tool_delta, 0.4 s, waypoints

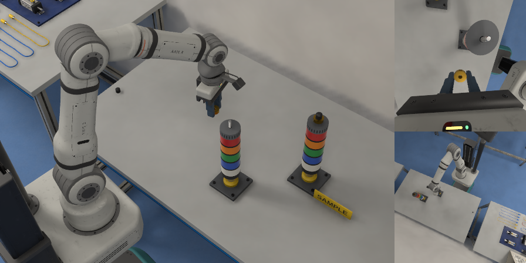R -18 1166 1100, 0 100 0, -50 0 -87, 29. Base. Camera 2194, -4 75 66, 100 6 0

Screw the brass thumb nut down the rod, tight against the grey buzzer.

R544539446499500496488 B500500500
